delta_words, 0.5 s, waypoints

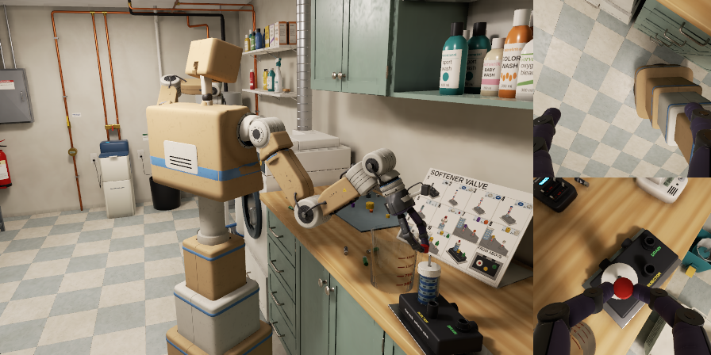R 384 436 934, 41 84 -35, -65 0 -76, 16, tips 0 -16 145, 0 17 146. L -248 366 1967, 0 100 0, 74 0 -68, 126, tips 0 75 146, 0 -74 147. Base. Camera 642, -1 26 97, 100 2 0

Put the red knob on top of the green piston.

R right 12 down 3 near 6 close 14t500509497i500486495 L right 0 B500500500
